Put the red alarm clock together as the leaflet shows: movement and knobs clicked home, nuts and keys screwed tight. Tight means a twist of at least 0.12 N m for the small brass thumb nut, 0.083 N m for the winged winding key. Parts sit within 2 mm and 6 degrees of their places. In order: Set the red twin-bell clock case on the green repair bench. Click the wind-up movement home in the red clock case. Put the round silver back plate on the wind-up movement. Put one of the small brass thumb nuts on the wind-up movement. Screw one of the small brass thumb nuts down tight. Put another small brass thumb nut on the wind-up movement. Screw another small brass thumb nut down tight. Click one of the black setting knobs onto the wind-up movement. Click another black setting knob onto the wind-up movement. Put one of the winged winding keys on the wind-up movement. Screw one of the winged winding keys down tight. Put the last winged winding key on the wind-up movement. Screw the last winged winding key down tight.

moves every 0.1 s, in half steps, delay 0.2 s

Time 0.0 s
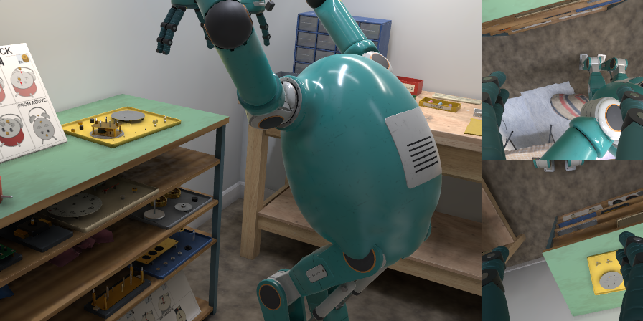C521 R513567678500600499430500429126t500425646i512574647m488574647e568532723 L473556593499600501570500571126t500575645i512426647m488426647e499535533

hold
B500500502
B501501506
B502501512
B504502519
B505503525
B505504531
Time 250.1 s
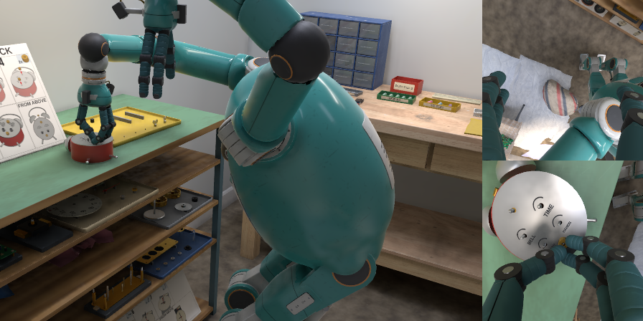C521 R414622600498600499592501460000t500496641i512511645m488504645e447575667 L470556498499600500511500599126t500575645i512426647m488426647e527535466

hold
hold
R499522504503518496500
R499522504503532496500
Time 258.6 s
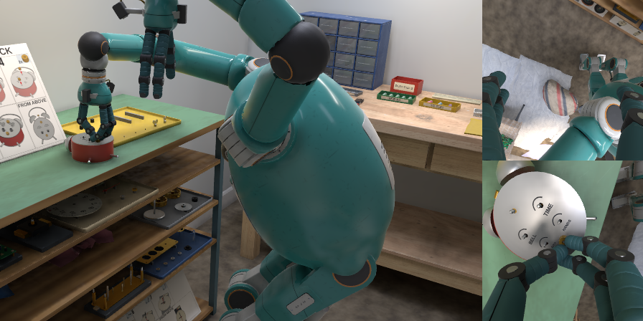C521 R415622601499600500593500463000t500498642i512510644m488499643e447575667 L470556498499600500511500599126t500575645i512426647m488426647e527535466

hold
R499528506500522498500
R497528506500540498500
R497528506500532498500
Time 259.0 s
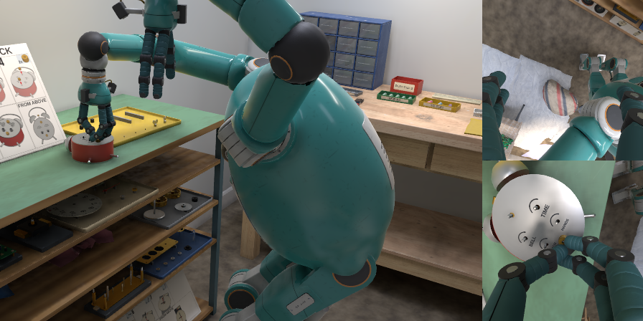C521 R414622601499600499592500460000t500497642i512510644m488499643e447575667 L470556498499600500511500599126t500575645i512426647m488426647e527535466

R499528506
hold
hold
R499528508502522498500
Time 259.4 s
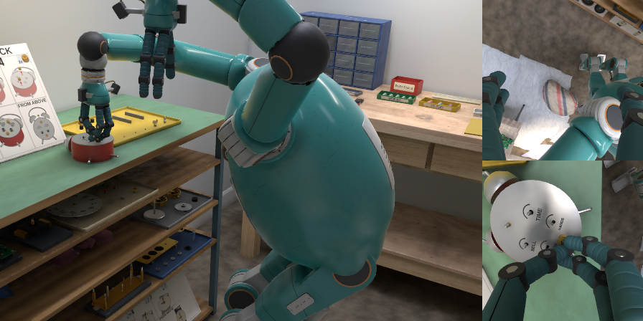C521 R414622601500600499583500445000t500498642i512510643m488499643e447575667 L470556498499600500511500599126t500575645i512426647m488426647e527535466

R499528508502540498500
R499528508502532498500e503504508
hold
hold
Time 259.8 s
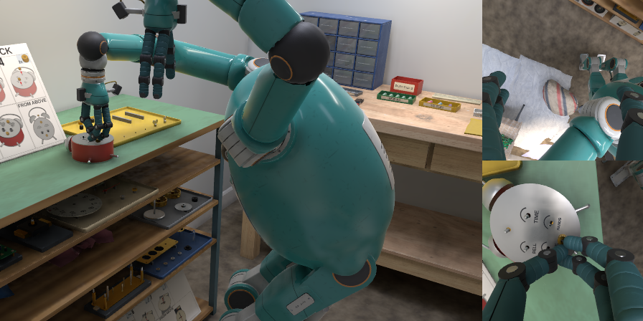C521 R414622601499600499573500431000t500498642i512509643m488499643e447574667 L470556498499600500511500599126t500575645i512426647m488426647e527535466

hold
R501520508502500498500
R501512508502498498500
R501506506
R501500506500500500500
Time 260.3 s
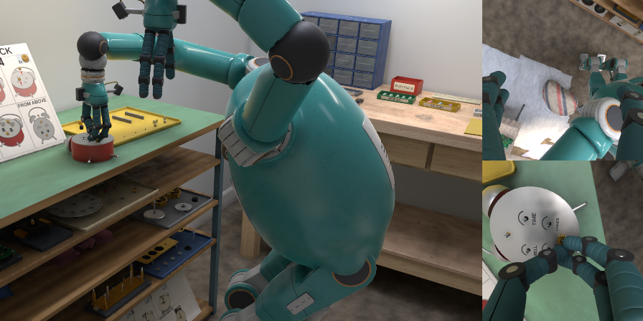C521 R414622601500600500572500430000t500498642i512509643m488499643e447574667 L470556498499600500511500599126t500575645i512426647m488426647e527535466

hold
R500500502
Rt500521485i500483492
Ri500483491
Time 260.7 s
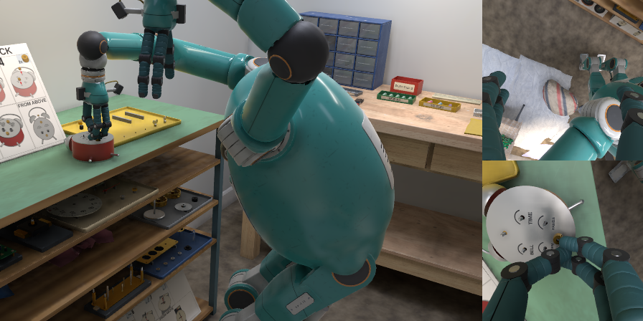C521 R414621602500600500571500430000t500502640i512503643m488498642e447574668 L469556498499600500511500599126t500575645i512426647m488426647e527535466

R500500500t500520485m500484490
Rt500512492i500490495m500491495
Rt500495501i500502501m500505501
Rt500483505i500511504m500516504
R500500500t500483505m500516504
Rt500484504i500510503m500515504
Ri500505501
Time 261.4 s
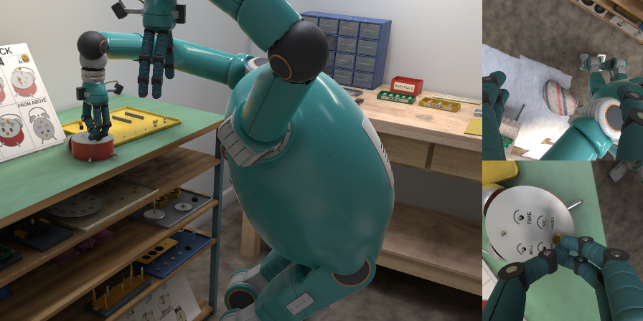C521 R414621602500600500572500430005t500489644i512512646m488510646e447574668 L469556498499600500511500599126t500575645i512426647m488426647e527535466

Rt500497500m500503500
Rm500501500
R500498500
hold
R500496500
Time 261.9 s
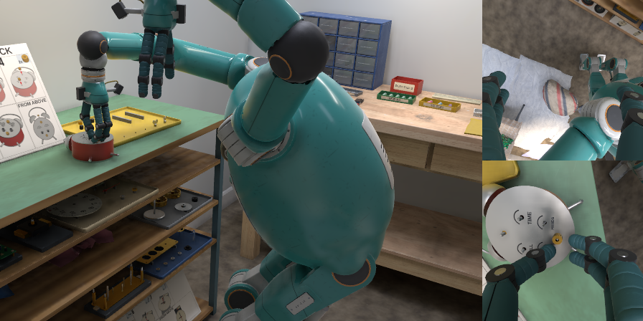C521 R414621602500600500572500430015t500483645i512515647m488515646e447574668 L469556498499600500511500599126t500575645i512426647m488426647e527535466

R500494500
R500492500
R500492500
R500494500
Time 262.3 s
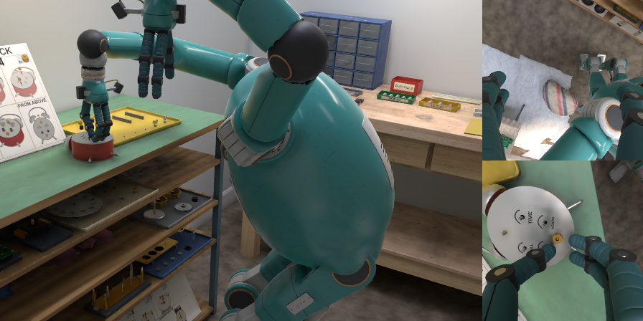C521 R414620602500600500572500430015t500483645i512515647m488515646e447573668 L469556498499600500511500599126t500575645i512426647m488426647e527535466

hold
hold
hold
R500500498500466500500
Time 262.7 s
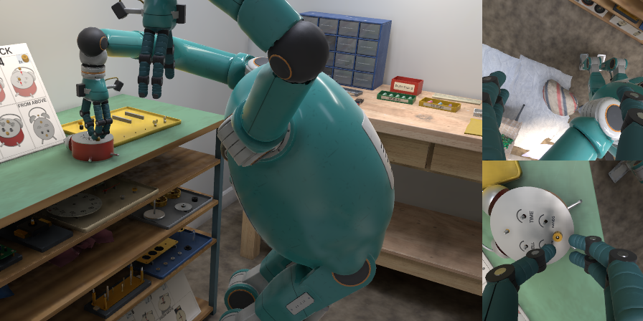C521 R414619602500600500572500430015t500483645i512515647m488515646e447573668 L469556498499600500511500599126t500575645i512426647m488426647e527535466

R502500498500434500500
R502500498502420500500
R502500498502420500500
R504498499500420498500e500500500
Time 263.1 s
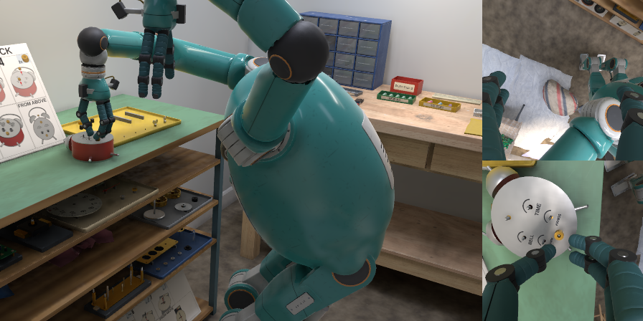C521 R414619601500600500595500470015t500483645i512515647m488515646e447574667 L469556498499600500511500599126t500575645i512426647m488426647e527535466

R504498501500426498500
R502500500500454500500
R500500498500482500500
hold
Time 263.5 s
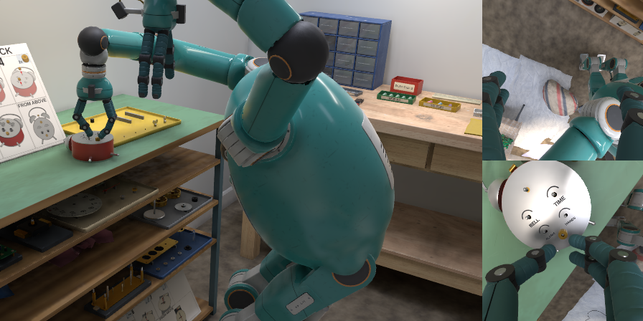C521 R415619601500600500599500512015t500483645i512515647m488515646e447574667 L469556498499600500511500599126t500575645i512426647m488426647e527535466

R500500500
R500502502
R499502508
R498504514500500502500
R498510512
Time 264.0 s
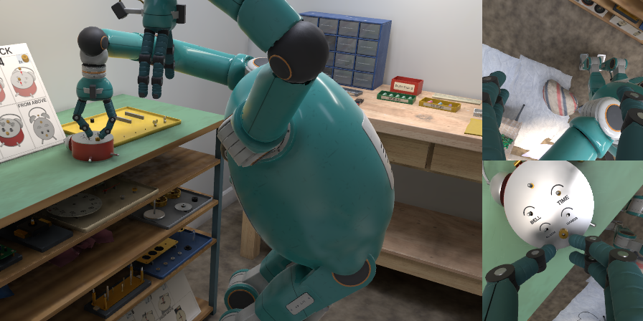C521 R415619602500600500599500513015t500483645i512515647m488515646e447575667 L469556498499600500511500599126t500575645i512426647m488426647e527535466

R499514504
R498514500
R498510500
R500506500
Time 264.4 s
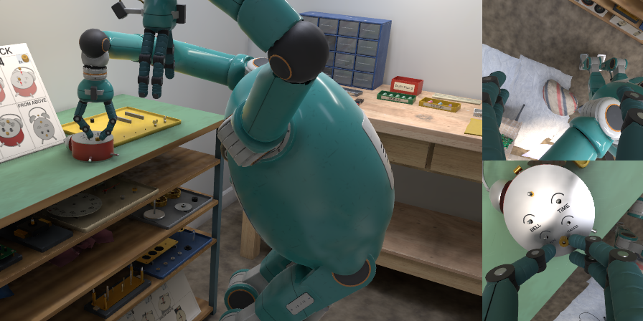C521 R415621603500600500599500513015t500483645i512515647m488515646e447576669 L469556498499600500511500599126t500575645i512426647m488426647e527535466

hold
hold
Rt500503500i500496500m500496500
Rt500504500i500495500
Rm500495500
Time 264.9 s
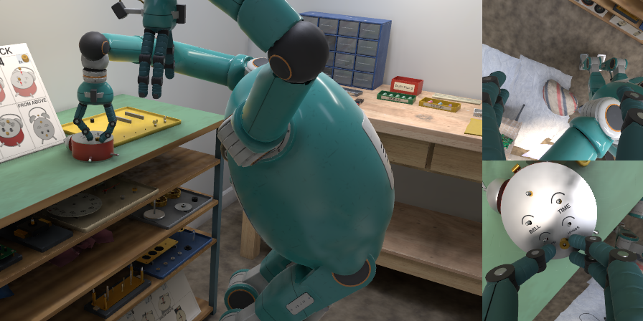C521 R415622603500600500599500513014t500484645i512515646m488515646e447576669 L469556498499600500511500599126t500575645i512426647m488426647e527535466

Rt500504501i500501500m500495500
Rt500504500m500495500
Rt500504500m500495500
Rt500505500m500495500
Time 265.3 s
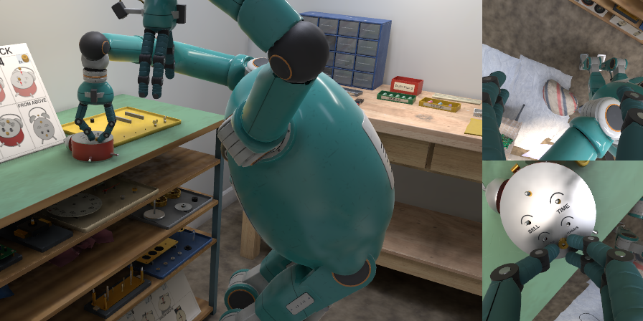C521 R415622603500600500599500513006t500489646i512514647m488509647e447576669 L470556498499600500511500599126t500575645i512426647m488426647e527535466

Rt500505498i500495499m500496499
Rt500517491i500484494m500487494
Rt500528481i500474487m500479487
Rt500530479i500472485m500478486
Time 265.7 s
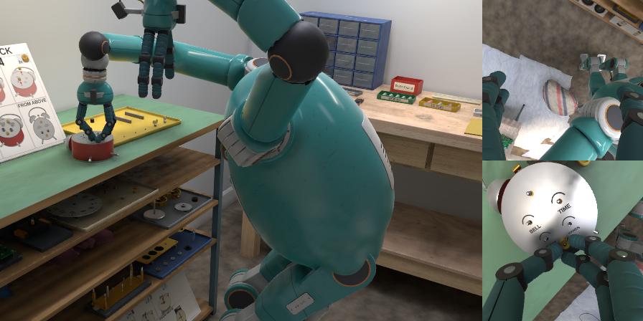C521 R415622603499600500599501513000t500492645i512513647m488503645e447576669 L469556498499600500511500599126t500575645i512426647m488426647e527535466

Rt500524483i500477488m500481488
R500504502
Rt500525483i500476488
Rt500526482
Rt500526481i500475487m500482489
R500510500
R500516500
R500522502
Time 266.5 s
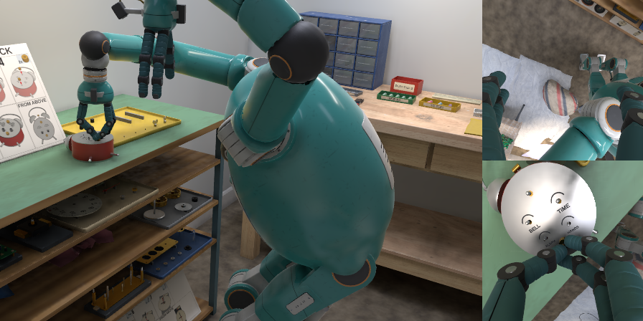C521 R415622603499600500599501513000t500497642i512510645m488499643e447576669 L470556498499600500511500599126t500575645i512426647m488426647e527535466

R500528502500502498500
R498528502500518498500
R498528502500536498500
R498528502500546498500e500506502
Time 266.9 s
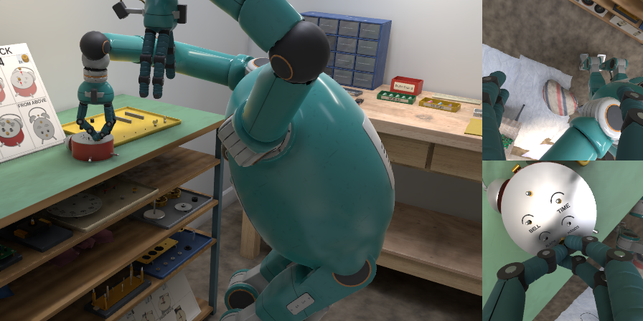C521 R415622603499600500600501508000t500497642i512511645m488499643e447576669 L470556498499600500511500599126t500575645i512426647m488426647e527535466

R497528504500546498500e501502504
R499528504500530498500e500506502
R499528504e499514504
hold
